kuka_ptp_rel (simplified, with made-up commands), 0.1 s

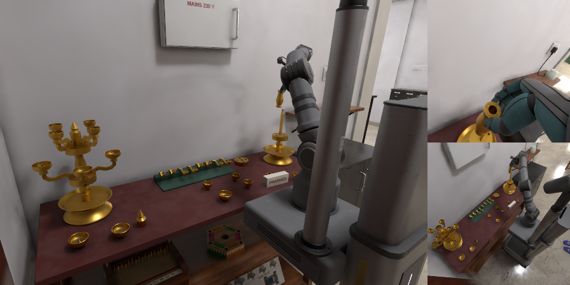R joints 0 30 -63 67 48 60 6, 519 -310 381, 34 24 -91, 54 -84 -2, 21, tips 12 20 104, 20 55 105, 6 53 105. Torso joints 516. Base. Camera -350 631 523, 80 -51 -32, -53 -85 1

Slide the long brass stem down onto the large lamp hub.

PTP_REL {A1 0.85, A2 0.74, A3 0.23, A4 -0.69, A5 0.23, A6 -0.35, A7 0.29}
GRIP(6.5)
